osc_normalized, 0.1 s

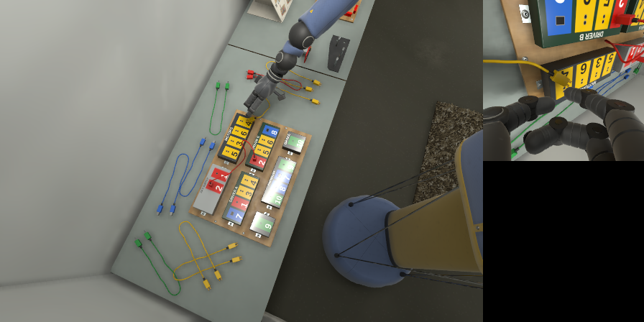R 754 -442 941, 53 38 -75, 33 72 60, 0, tips 0 -23 165, 15 10 174, -15 -26 118. Base. Camera 703 134 2005, 6 -32 -95, -100 -4 -5

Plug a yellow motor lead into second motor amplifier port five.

[0.012, -0.017, -0.014, 0.072, 0.032, -0.090, 1.00, 0.000, 0.000, 0.000, 0.000, 0.000, 0.000, 0.000, 0.000, 0.000, 0.000, 0.000, 0.000]
